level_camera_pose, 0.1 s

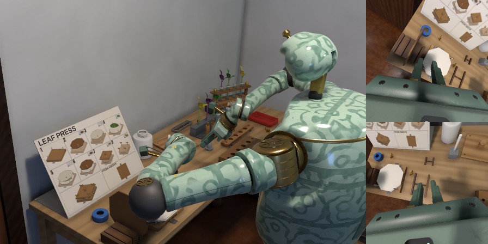R 112 740 1424, -61 77 16, 25 0 97, 20. L -79 739 1117, -46 83 32, 32 -19 93, 22. Base. Camera 1759, 2 42 91, 100 -4 0
R528685606439577516525500597020 L480685529454583532532481593022 B500500500

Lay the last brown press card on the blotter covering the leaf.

L473684524462588527548494587022
